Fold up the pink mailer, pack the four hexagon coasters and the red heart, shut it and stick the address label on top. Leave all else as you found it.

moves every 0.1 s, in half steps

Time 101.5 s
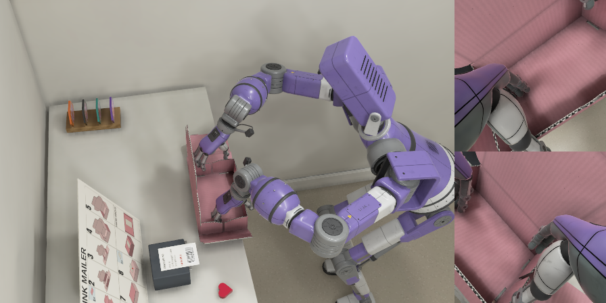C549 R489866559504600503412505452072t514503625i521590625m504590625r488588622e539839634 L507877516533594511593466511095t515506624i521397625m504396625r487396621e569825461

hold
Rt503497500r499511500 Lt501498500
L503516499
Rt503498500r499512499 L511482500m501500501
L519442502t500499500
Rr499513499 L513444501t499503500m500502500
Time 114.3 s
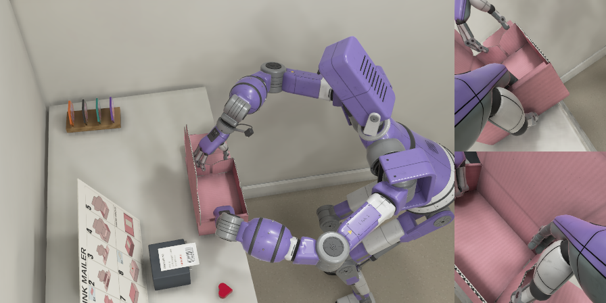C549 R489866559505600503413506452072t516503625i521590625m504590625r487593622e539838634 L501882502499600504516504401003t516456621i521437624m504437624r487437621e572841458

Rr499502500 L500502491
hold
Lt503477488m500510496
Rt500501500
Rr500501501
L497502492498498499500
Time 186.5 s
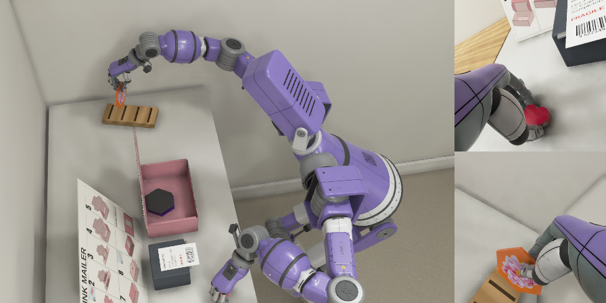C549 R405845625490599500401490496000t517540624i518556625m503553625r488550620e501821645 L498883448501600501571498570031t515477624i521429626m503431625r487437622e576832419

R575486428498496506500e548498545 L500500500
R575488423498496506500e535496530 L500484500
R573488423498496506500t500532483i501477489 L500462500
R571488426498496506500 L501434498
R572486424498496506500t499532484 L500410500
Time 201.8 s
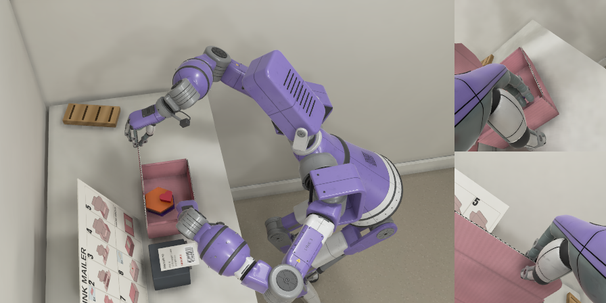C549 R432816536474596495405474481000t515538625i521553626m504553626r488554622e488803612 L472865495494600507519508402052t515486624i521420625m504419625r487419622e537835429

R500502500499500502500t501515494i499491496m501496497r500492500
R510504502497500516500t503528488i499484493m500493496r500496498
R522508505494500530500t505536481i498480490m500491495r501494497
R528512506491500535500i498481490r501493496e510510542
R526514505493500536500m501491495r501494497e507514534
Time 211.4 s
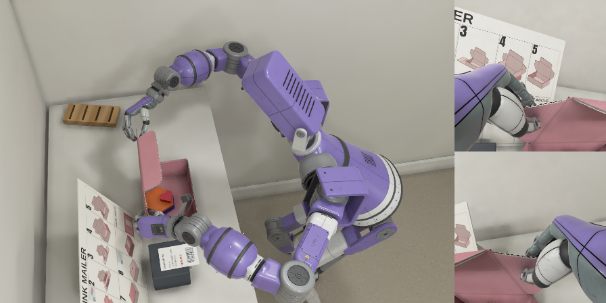C549 R426841564502562421400499497005t515536625i521554626m504559625r488558622e505829650 L442841488471562573593501536007t516465624i521441625m504444625r487444622e543826426

R520500500500536500500t500505500i500496500m500495500r500495500e523480518 L518500508501464498500t499496500i500504500m500505500r500500499
R519500497500536500500t500505500m500495500r500500499 L516500509501462498500t500499500i500504500m500505500
R517500496500536500500t500500499m500495500r500500499 L513500510502464501500t500501500i500504500m500501500
R517502496498536499500t501502499m499500500r500498499 L512500512502464501500i500505500m500500499
R516502494498536499500t502515495i499491497m500497498r501497499 L513500515500464500500i500505500
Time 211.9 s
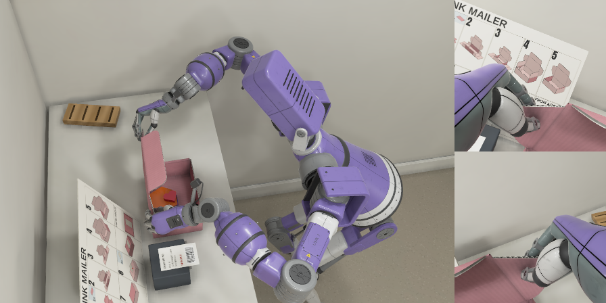C549 R430841564475561425405499530002t514537625i521551626m504555626r487559622e509826653 L445841490448561559576501565004t514466625i521447625m504446626r487442622e544824426

R517500492501538498500t504529488i498485493m501494496r501495498 L513500516500464500500t501490498i500502499m500504499
R517502490501538498500t506537482i498480490m501490495r501492497 L511502516501464498500t503477492i499508496m501508498r501504498e459482524
R516502489498538499500m501489494 L510502517501462498500t505467485i499514492m501512495r501507497
R514502489498536499500t507533483i499479489e469482467 L508502517500462500500t506467483i499515491m501513493r501508497
R513502486501536498500e460482456 L507502518500464500500i497516492m501514493
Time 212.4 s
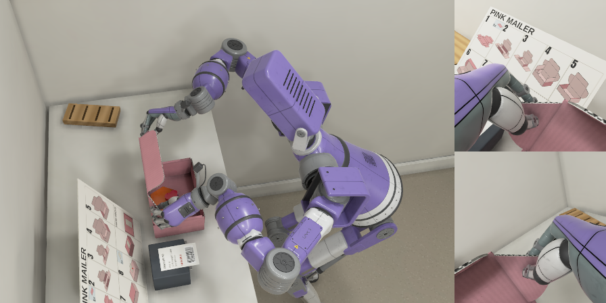C549 R434840562451561438421499561000t513540624i520551626m505555625r487558622e503823648 L448841492430561538549501587000t514460624i522449624m503447626r487442621e533821432

R513502486501534498500e460484452 L507500518501466498500i495515492
R508502491501522498500 L503502512501478498500i498517492m502514493
R502502494501508498500
hold
hold
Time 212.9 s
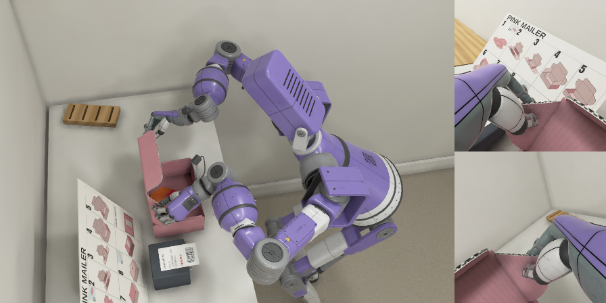C549 R435840561443561445430499571000t514541624i520552626m505554625r487557622e498821642 L448840494426561528537502593000t514460624i522449624m502447626r487445621e526818437

hold
R511500496501498494500t505527487i499482491m500492496r501496499 L515500511503498493500t505475488i498514493m503511494r501503499
R523498492502496490500t502511496i500493497m500497498r500498500 L531498518503496488500t502490496i499506497m501504498r500501500
R525498487501496492500t500499500i499500500m500501500r500501500 L527498523501496492500t500501500i500499500m499500500r500499500
R524498480t500498500i499501500r500502500 L516500529t500501500m499499500r500498500
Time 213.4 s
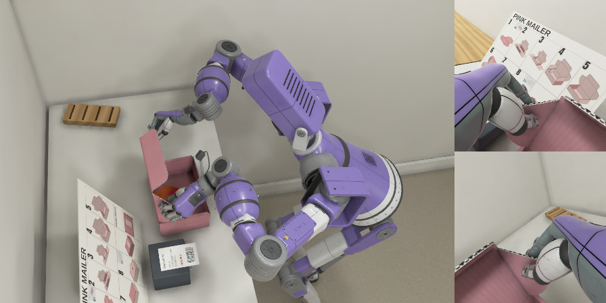C549 R439840560447564444429501570000t514540624i520555627m505555625r487556622e498820641 L453840496428564527534499594000t514461624i521447625m501446626r487444621e525817439

R521500476t500497500i499500499m500502500r500504500 L508502532t500502500i500499500m500498500r500497500
R520502474t500497500i500499499m500503500r500504500 L505502533t500503500i500499499m500498499r500497500
R516502472t500495500i500503499m500506500r500505500 L503502534501502498500t500506500i500497499m500495499r500495500e480492522
R511502474t500489500i501509499m500511501r500510500 L501502529t501510500i500491499m500487499r500492500e483492519
R507502479t500488500i501509498m500509501r500508500 L497502523t501509501i500489500m502488499e487492516
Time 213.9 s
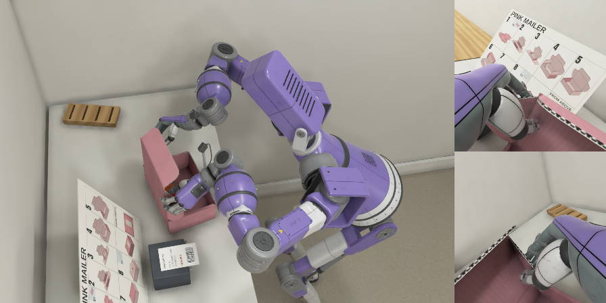C549 R443840554447564444428502570020t514531624i520567627m505564625r487565622e495819637 L454840504428563527534498594017t514469624i522439625m501435626r487435622e520815444

R505502485t500492500i501504497m500505501r500504500 L495502515i499491501m502492499r501492500e488498512
R501502492t500498500i501500497m499501500 L499502508i499497501m502500500r501493500e494502504
Rt501502500i501497497 L499502502e499498502
R498502510i501496498 L502502490m501503500
R493500521i500496499 L503500477i500501500
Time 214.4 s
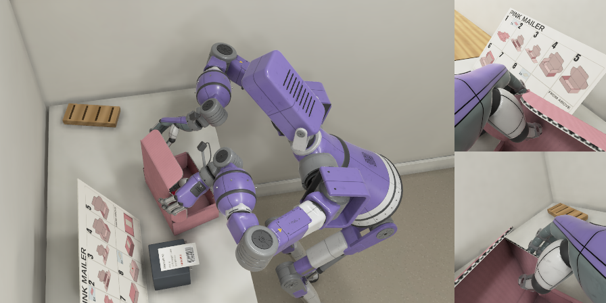C549 R443840554447564444428502570026t515527624i522569623m504567626r488567622e494819636 L454840504428564528535498594026t514474625i521433626m504433625r488427621e519815445

R490500524i500496500e516498522 L501500472r500501500
R486500522i500497501m500499499 L499502473t501499500r500503500
R485500520i500499502 L495502476t501498500r500504500
R486500518500498500500m500499500 L494498478500502500500r500504500
R488488528500486500500 L503488468500512500500t501497499r500504500
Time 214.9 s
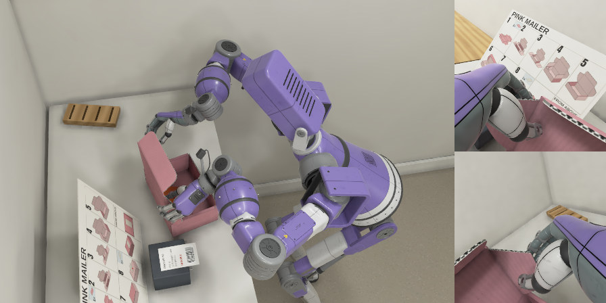C549 R439840560449564443427502568024t515527624i522566625m504566625r488567622e498820641 L453840497429564529537498593025t515473625i521434626m504433625r488431621e524816440

R496474544500476500500 L516476459500524500500
R516458553497482501500 L537458459502518501500
R531452550 L551450468
R521468531 L534468482
Lt500501500
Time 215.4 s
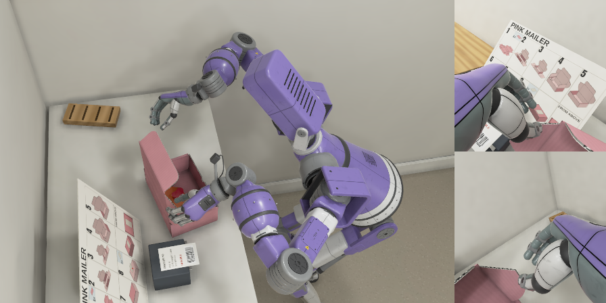C549 R444831570455563437420502560024t515527624i522566625m504566625r488567622e510821653 L462831489432564536546498589023t515472624i521434626m504433625r488433621e539816429

hold
hold
L517500496500506500500
L530500491500510500500e541502481
L535500489500512500500
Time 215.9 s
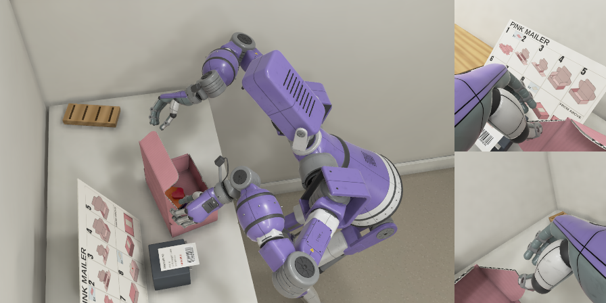C549 R443831570455564437420502560024t515527624i522566625m504566625r488567622e510821653 L466831488434564540550498587025t515473624i521434626m504433625r488434621e543817427

L534500491502512501500
L533500490502512501500
L533500490500510500500
L520500494500506500500
L507500499
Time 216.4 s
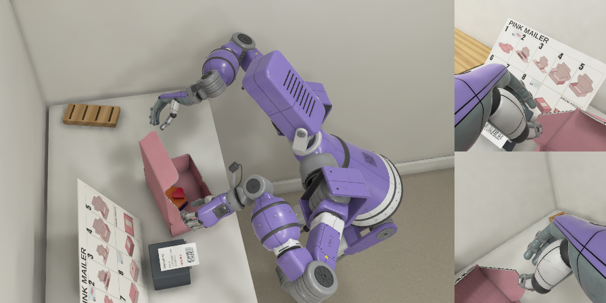C549 R443831570455564437420502560024t515527624i522566625m504566625r488567622e510821653 L474831486437563546557497582025t515473624i521434626m504433625r488434621e555820422

hold
hold
R504504502507486505500t500497500i499503500m500504500r500503500
R506510501511472509500t500491500i499509500m500509500r500508500
R506512502510466511500t500490500i500510500m500510500r500509500
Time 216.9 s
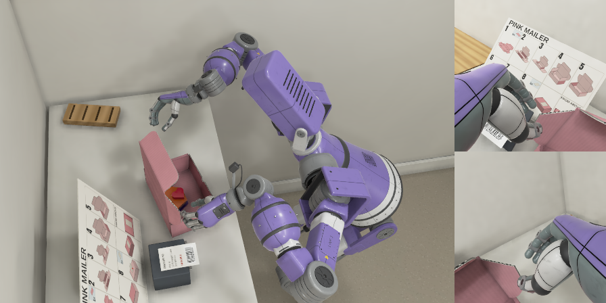C549 R444832570461565435413496549034t515523624i521572625m504572625r487572622e513823655 L474831486437563546557497582025t515473624i521434626m504433625r488434621e555820422

R506512501510464513500
R508512501512466512500
R508512501512466512500
R506510501510466511500
R506510501510466511500
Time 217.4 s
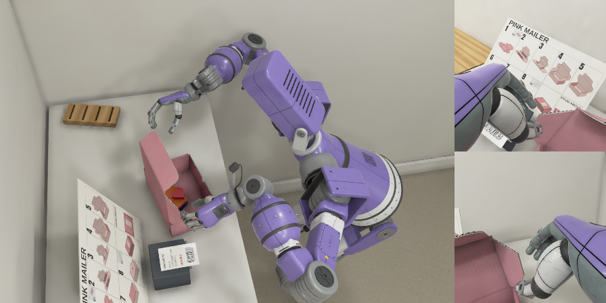C549 R447836570475569432403482517044t515517624i521577625m504576625r487577622e521827661 L474831486437563546557497582025t515473624i521434626m504433625r488434621e555820422

R506512501512466512500
R506512501510466513500
R507512499510464513500
R506512501512466512500
R506512501512466512500e502496501 Le499500502
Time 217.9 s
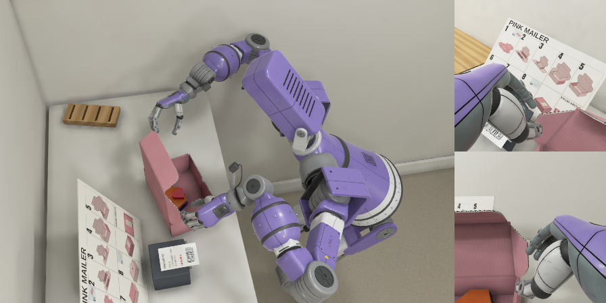C549 R449839570489574434406471483044t515517624i521577625m504576625r487577622e524829663 L474831486437563546557497582025t515473624i521434626m504433625r488434621e555820422

R507512499512466512500
R507510499512466512500
R505512498512466512500
R505512498512466512500
R507512499512464512500
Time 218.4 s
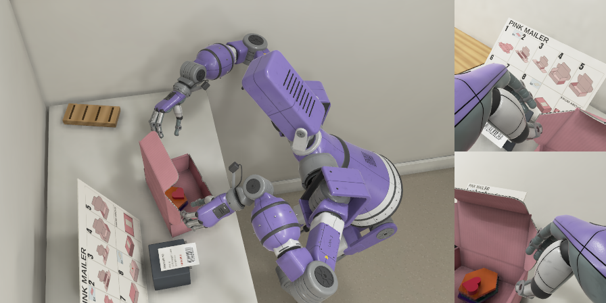C549 R451843570501581441420465451044t515517624i521577625m504576625r487577622e522829662 L474831486437563546557497582025t515473624i521434626m504433625r488434621e555820422

R510512498512464512500
R508510497510466511500
R508512497512466512500
R508512497512466512500
R508514497512464512500
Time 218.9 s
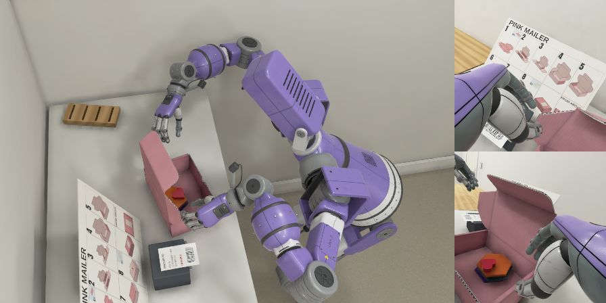C549 R454846570509587452445464425044t515517624i521577625m504576625r487577622e517829659 L474831486437563546557497582025t515473624i521434626m504433625r488434621e555820422

R506514496512466512500
R506514496512466512500e473494482
R506512496510466511500
R507514494510466511500
R506516492512466512500
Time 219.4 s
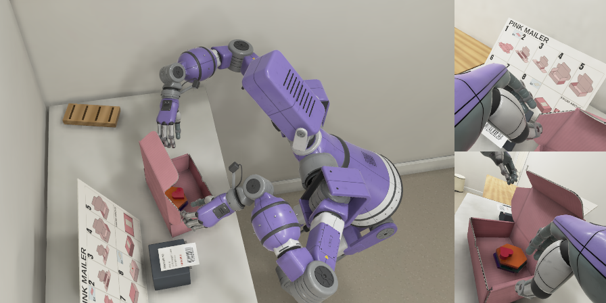C549 R456850569512593466476469408044t515517624i521577625m504576625r487577622e509829654 L474831486437563546557497582025t515473624i521434626m504433625r488434621e555820422

R506516492512466512500
R504516491512466512500
R504518491512466512500
R504520491512466512500
R505518489512468512500e476494474
